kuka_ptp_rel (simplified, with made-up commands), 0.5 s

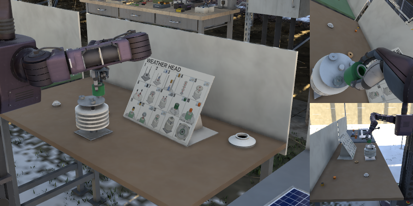R joints 100 32 -106 125 55 -55 67, 435 29 221, 2 3 -100, 76 64 3, 44, tips 12 9 105, 20 66 106, 5 65 105, -8 35 47, -18 35 43. Torso joints 755. Base. Camera -593 -1301 791, 67 65 -36, 70 -72 -1

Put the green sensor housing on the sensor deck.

PTP_REL {A1 -2.80, A2 -5.68, A3 -0.15, A4 -1.97, A5 -3.31, A6 0.75, A7 1.58}
GRIP(28.9)
SET_thumb({thumb_x 1.5, thumb_y 0.8, thumb_z 0.0})
